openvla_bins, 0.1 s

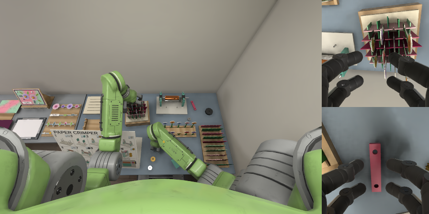R -20 235 851, 0 47 88, -29 85 -45, 28, tips 18 -22 147, 18 22 146, -18 22 147, -18 -21 147. L -150 -24 752, 14 28 95, -99 2 14, 32, tips 18 23 146, 18 -24 147, -18 -24 147, -18 24 146. Base. Head 0 62. Camera 895, 0 -47 -88

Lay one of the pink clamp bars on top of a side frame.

128 129 130 128 128 128 57 128 128 128 128 128 128 128 128 128 128 128 128 128 128 128 128 128 128 65 128 128 128 128 128 128 128 128 128 128 128 128 128 128 128 128 128
